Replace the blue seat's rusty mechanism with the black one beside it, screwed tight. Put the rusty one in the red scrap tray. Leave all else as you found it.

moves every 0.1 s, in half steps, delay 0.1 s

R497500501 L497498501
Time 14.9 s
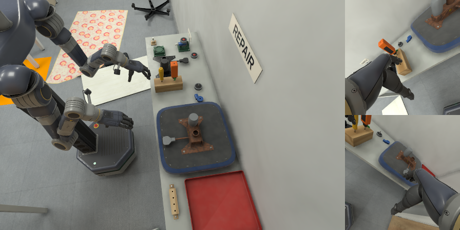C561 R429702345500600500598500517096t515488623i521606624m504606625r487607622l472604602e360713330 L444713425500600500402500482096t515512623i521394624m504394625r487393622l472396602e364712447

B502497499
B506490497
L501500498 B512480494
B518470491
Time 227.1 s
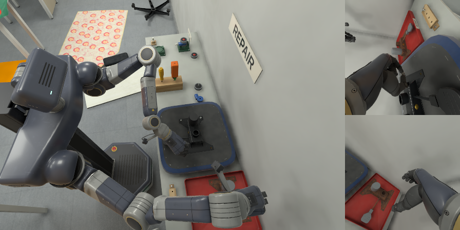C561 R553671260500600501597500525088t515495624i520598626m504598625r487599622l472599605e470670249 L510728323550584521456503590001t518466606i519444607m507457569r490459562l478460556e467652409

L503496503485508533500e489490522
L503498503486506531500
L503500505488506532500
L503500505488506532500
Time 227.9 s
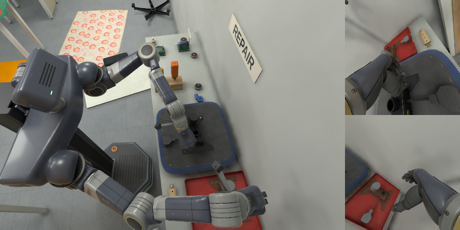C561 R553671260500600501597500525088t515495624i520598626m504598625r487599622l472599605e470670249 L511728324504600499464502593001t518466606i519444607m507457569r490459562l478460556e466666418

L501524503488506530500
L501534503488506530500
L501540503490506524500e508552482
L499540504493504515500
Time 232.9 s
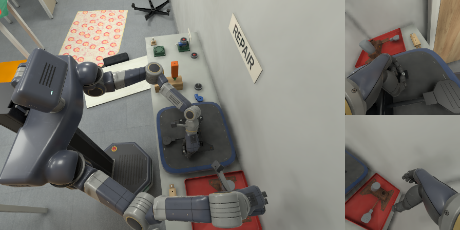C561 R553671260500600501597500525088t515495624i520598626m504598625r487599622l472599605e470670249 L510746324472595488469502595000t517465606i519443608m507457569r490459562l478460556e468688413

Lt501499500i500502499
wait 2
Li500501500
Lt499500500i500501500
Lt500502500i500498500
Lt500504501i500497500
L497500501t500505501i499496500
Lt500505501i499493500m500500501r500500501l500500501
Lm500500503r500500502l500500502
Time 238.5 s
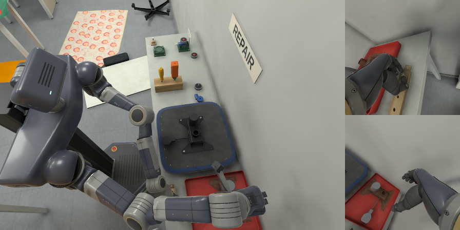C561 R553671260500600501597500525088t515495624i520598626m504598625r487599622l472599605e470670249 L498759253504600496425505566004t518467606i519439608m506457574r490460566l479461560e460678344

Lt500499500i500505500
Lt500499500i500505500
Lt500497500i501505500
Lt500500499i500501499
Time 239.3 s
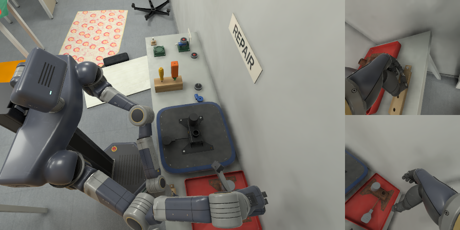C561 R553671260500600501597500525088t515495624i520598626m504598625r487599622l472599605e470670249 L498759253504600496425505566001t518466606i519444607m506457571r490460564l479461557e460678344

Lm500500498
hold
hold
L499490502
L499482504
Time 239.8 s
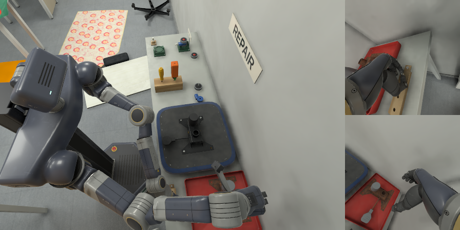C561 R553671260500600501597500525088t515495624i520598626m504598625r487599622l472599605e470670249 L498759253504600496425505566000t518466606i519444608m506457569r490460562l479461556e460678344

L499478504
L498478506
L504472514500496500500
L513466525500492500500
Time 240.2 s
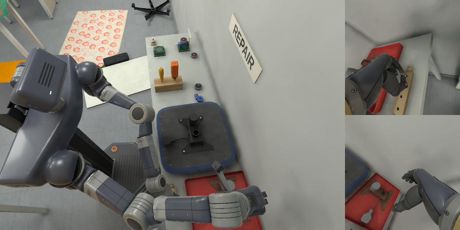C561 R553671260500600501597500525088t515495624i520598626m504598625r487599622l472599605e470670249 L499754253504600496425506566000t518466606i519444608m506457569r490460562l479461556e462675346

L527464548500488500500e519466533
L540464567500486500500e522458549
L546466580500486500500
L549470585499486502500
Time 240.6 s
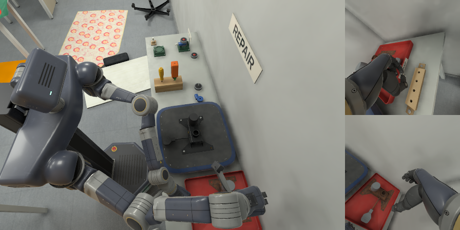C561 R553671260500600501597500525088t515495624i520598626m504598625r487599622l472599605e470670249 L506746265505600496419506559000t518466606i519444608m506457569r490460562l479461556e467666356

L551474585499486502500
L551476583500486500500e515478557
L549476583500486500500e510476554
L551476583500486500500e508480553
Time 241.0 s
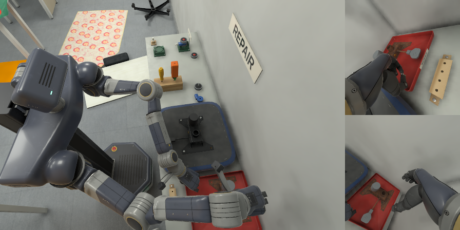C561 R553671260500600501597500525088t515495624i520598626m504598625r487599622l472599605e470670249 L518741283505600496413506549000t517466606i519444608m506457569r490460562l479461556e470660370

L551478585502486501500e506486552
L551476585502486501500e505488552
L549476585500486500500e503488551
L551476585500486500500
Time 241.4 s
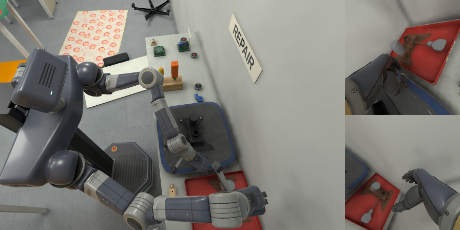C561 R553671260500600501597500525088t515495624i520598626m504598625r487599622l472599605e470670249 L530736302505600497408505539000t517466606i519444608m506457569r490460562l479461556e471656382

L551480585500486500500
L551484583500486500500
L548500580500484500500e500508532
L544516575500484500500e502512521
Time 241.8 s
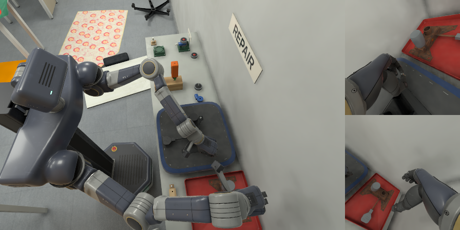C561 R553671260500600501597500525088t515495624i520598626m504598625r487599622l472599605e470670249 L541732320505600498404505529000t517466606i519444608m506457569r490460562l479461556e471656392

L530526551501488498500
L514532528501490498500
L505526512
L499516504
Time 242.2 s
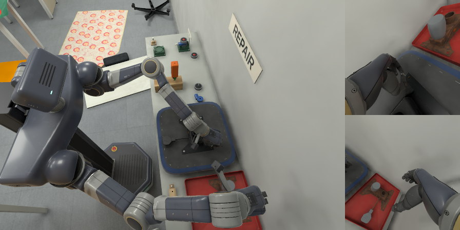C561 R553671260500600501597500525088t515495624i520598626m504598625r487599622l472599605e470670249 L547739330505600498402505520000t517466606i519444608m506457569r490460562l479461556e472660393

L497508501500500500500
L497504501
L497502501
hold
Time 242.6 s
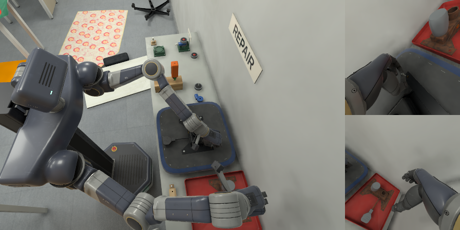C561 R553671260500600501597500525088t515495624i520598626m504598625r487599622l472599605e470670249 L548741330505600498402505520000t517466606i519444608m506457569r490460562l479461556e472661393

hold
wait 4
L496500501
L494502500
L494506500
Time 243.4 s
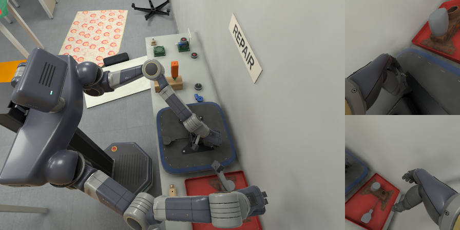C561 R553671260500600501597500525088t515495624i520598626m504598625r487599622l472599605e470670249 L547741330505600498402505520000t517466606i519444608m506457569r490460562l479461556e472661393

L496508501
L497506501
L499504504
L497504503
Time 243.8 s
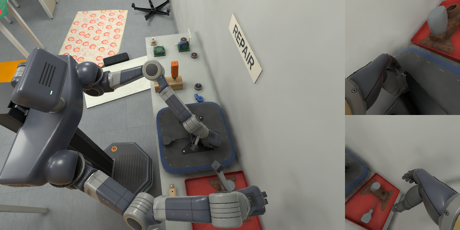C561 R553671260500600501597500525088t515495624i520598626m504598625r487599622l472599605e470670249 L547743330505600498402505520000t517466606i519444608m506457569r490460562l479461556e472662393

L497504503
L497504501
hold
L497502501e503518503
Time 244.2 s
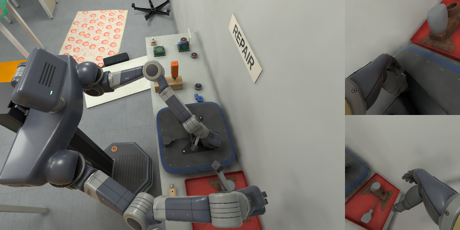C561 R553671260500600501597500525088t515495624i520598626m504598625r487599622l472599605e470670249 L547744330505600498402505520000t517466606i519444608m506457569r490460562l479461556e472662393

L497502501e502520507
L497502503
L497500501
hold
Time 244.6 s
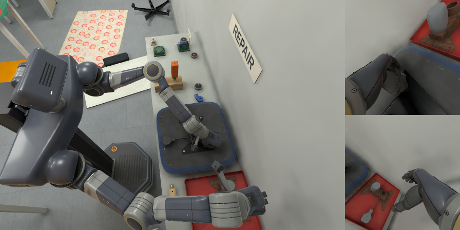C561 R553671260500600501597500525088t515495624i520598626m504598625r487599622l472599605e470670249 L547745330505600498402505520000t517466606i519444608m506457569r490460562l479461556e473665394

hold
hold
L497502501
L497504501
L497506501
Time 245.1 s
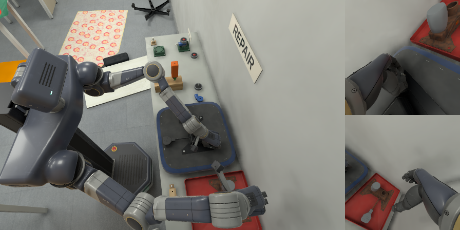C561 R553671260500600501597500525088t515495624i520598626m504598625r487599622l472599605e470670249 L547745330505600498402505520000t517466606i519444608m506457569r490460562l479461556e473665394

L497504503
L497502503
hold
hold
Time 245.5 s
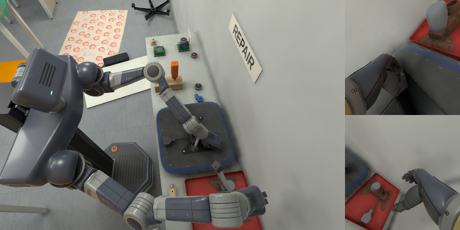C561 R553671260500600501597500525088t515495624i520598626m504598625r487599622l472599605e470670249 L547746330505600498402505520000t517466606i518444608m506457569r490460562l479461556e473666394

hold
Lt500499500i500501500
Lt500501500i500501500
Lt500502500i500499500
Lt500503501i500497500
Lt500504500i500496499
Lt500506501i499492499m500500501r500500501l500500501
Lt500503499m500500502r500500502l500500502
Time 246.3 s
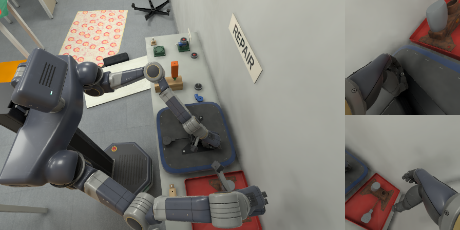C561 R553671260500600501597500525088t515495624i520598626m504598625r487599622l472599605e470670249 L547746330505600498402505520005t518469606i518440608m506457569r490460562l479461556e473666394

Lt500503500i499496500
Lm500500504r500500502l500500502
Lr500500502
Lt499503502e500514506
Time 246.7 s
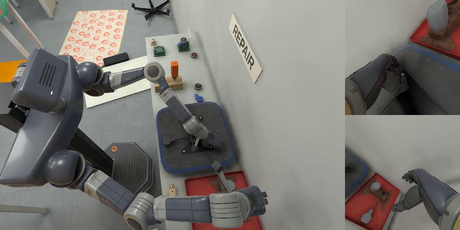C561 R553671260500600501597500525088t515495624i520598626m504598625r487599622l472599605e470670249 L547746330505600498402505520009t518470605i517435608m506457572r490460564l479461558e473666394

Le501534517
L496500501t499504502r500500501e502550520
Le502558520
Le496560518
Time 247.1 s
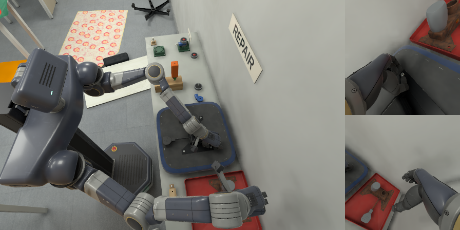C561 R553671260500600501597500525088t515495624i520598626m504598625r487599622l472599605e470670249 L547746330505600498402505520009t517470607i517435608m506457574r490460566l478461559e473674398

Ll500500501e496562511
Le496562505
Lt500504500e492562504
Le489560501
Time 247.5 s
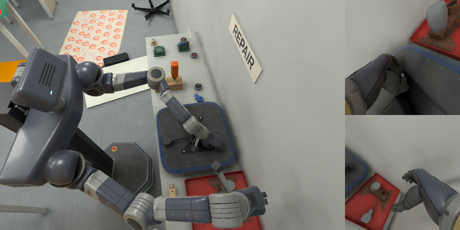C561 R553671260500600501597500525088t515495624i520598626m504598625r487599622l472599605e470670249 L547746330505600499402505520010t517470607i517435608m506457574r490460566l478461560e472687400

Le489558494
Le487560489
Le486558485
L496500501e485554483
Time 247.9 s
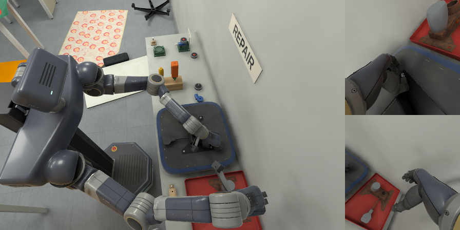C561 R553671260500600501597500525088t515495624i520598626m504598625r487599622l472599605e470670249 L547746330505600498402505520010t518471606i517435608m506457574r490460566l478461560e469699398

Lt499505501e484552478
L495500503e481550475
Le480548471
Lt499504500e481544469
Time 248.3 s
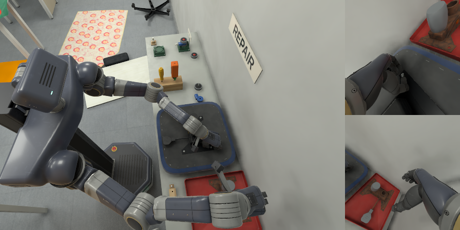C561 R553671260500600501597500525088t515495624i520598626m504598625r487599622l472599605e470670249 L547746330505600498402505520011t518471606i517435608m506457574r490460566l478461560e465710393

Le481540467
L495498503e483532467
L494486505e492514479
L494470505t499504500
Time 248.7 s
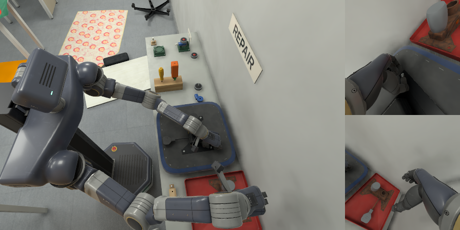C561 R553671260500600501597500525088t515495624i520598626m504598625r487599622l472599605e470670249 L547746330505600498402505520011t518471605i517435608m506457574r490460566l478461560e462716387

L496456505
L498448506t499501500
L498436514504502499500t500497500
L496424526509504499500
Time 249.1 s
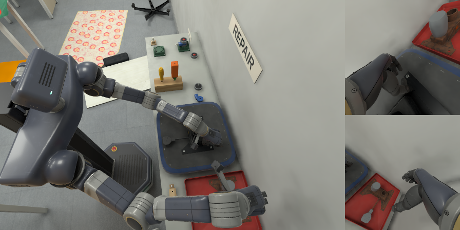C561 R553671260500600501597500525088t515495624i520598626m504598625r487599622l472599605e470670249 L547736331505600499402505520014t517475605i517435608m506457574r490460566l478461560e465712388

L491424548511504497500t501497501
L490434572516504497500
L488454591518504497500
L486474598516506497500e492500558
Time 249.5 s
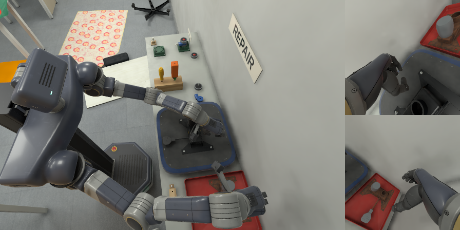C561 R553671260500600501597500525088t515495624i520598626m504598625r487599622l472599605e470670249 L546720343508599509403505524011t517471606i517435608m506457574r490460566l478461560e466708395

L481488601516506497500e484508564
L476494602518506497500e478514562
L468496601518504497500
L462494599518504497500
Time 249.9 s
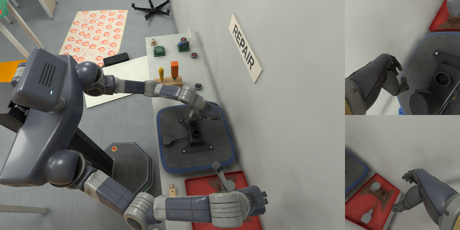C561 R553671260500600501597500525088t515495624i520598626m504598625r487599622l472599605e470670249 L541718366511597521404505529010t518471606i517435608m506457574r490460566l478461560e461711409

L453496594518506497500
L446496590518506497500
L441496586516504497500
L437500585515504499500e448522551
